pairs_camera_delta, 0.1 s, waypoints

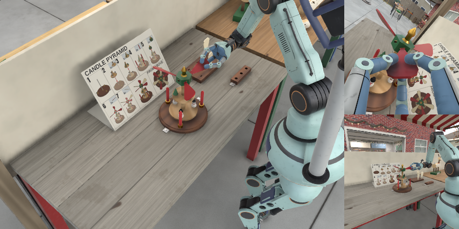R 136 -216 1413, -72 57 -39, -69 -56 45, 17, tips 0 -15 146, 12 7 145, -17 11 145. Base. Camera 1149, -1 -67 -74

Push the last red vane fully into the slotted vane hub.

position x=+0 y=+0 z=-1 rotation rx=-0.1 ry=+0.3 rz=-0.4 grip=+12 thumb thumb_x=+0 thumb_y=-7 thumb_z=+0 index index_x=+5 index_y=+2 index_z=+1 middle middle_x=-3 middle_y=+1 middle_z=+1 | base forward=+0 left=+0 turn_left=+0.0
